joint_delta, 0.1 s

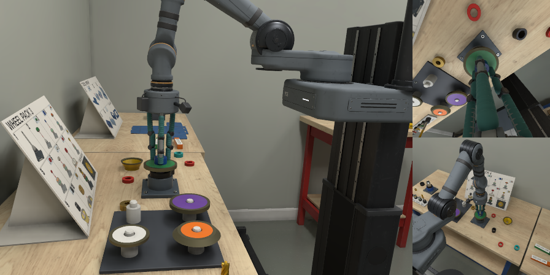R joints 16 -11 46 124 -3 10 -7, 514 -70 105, 0 0 -100, 0 -100 0, 35. Torso joints 935. Base. Camera 535 909 403, -15 -96 -23, -99 15 4

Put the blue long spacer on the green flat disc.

R500500503500501496501489 B500500500
